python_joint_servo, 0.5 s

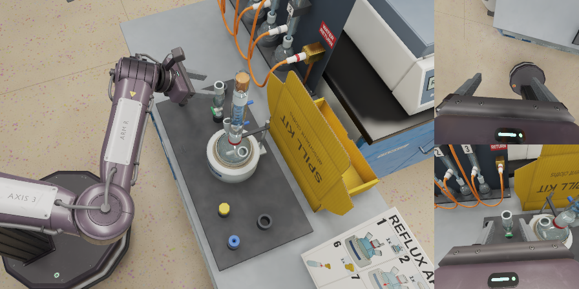R joints 67 38 -75 100 -52 -63 -52, 647 -132 204, 80 -12 -59, -14 -99 1, 54. L joints -25 130 22 113 -67 29 135, 437 343 272, 0 0 -100, 0 -100 0, 110. Torso joints 723. Camera 390 -617 938, 24 39 -89, 87 -50 1
right.servo_j([1.172, 0.662, -1.306, 1.739, -0.903, -1.107, -0.910])
right.gripper.move(0.054)
left.servo_j([-0.428, 2.266, 0.385, 1.967, -1.170, 0.510, 2.358])
left.gripper.move(0.110)
torso.move(0.723)

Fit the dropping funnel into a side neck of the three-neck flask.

right.servo_j([1.192, 0.658, -1.359, 1.691, -0.809, -1.069, -0.967])
left.servo_j([-0.431, 2.267, 0.385, 1.965, -1.169, 0.511, 2.358])
